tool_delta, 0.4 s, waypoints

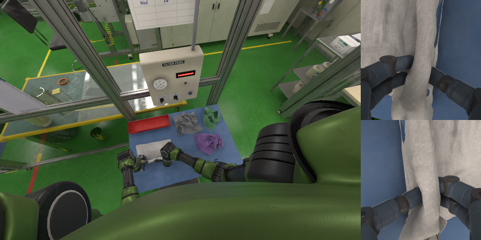R -125 977 183, -28 93 26, -16 -31 94, 3, tips 0 -4 135, 12 12 142, -12 20 144. L -273 978 159, 17 93 34, 16 31 -94, 12, tips 0 11 138, 12 -15 142, -12 -21 144. Base. Camera 1824, 0 88 47, 100 0 0

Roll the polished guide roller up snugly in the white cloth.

R497476494496501494499t500493507i500500503m500491500 L504530492507498496488t500495501i500508500m500514498 B500500500
